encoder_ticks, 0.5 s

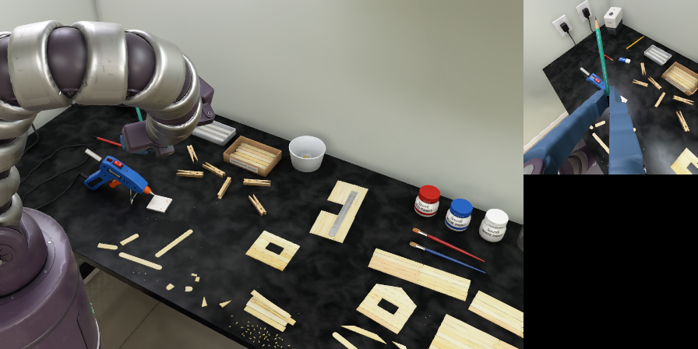R joints -18 9 23 35 9 6 69, 308 334 983, -17 69 -71, 98 19 -5, 5. Torso joints 228. Camera 304 -721 1807, 18 72 -67, 97 -25 0
1840,2153,2314,2447,2147,2115,2833,5,228

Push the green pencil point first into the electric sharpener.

1670,2142,2363,2443,1962,2079,2615,0,228
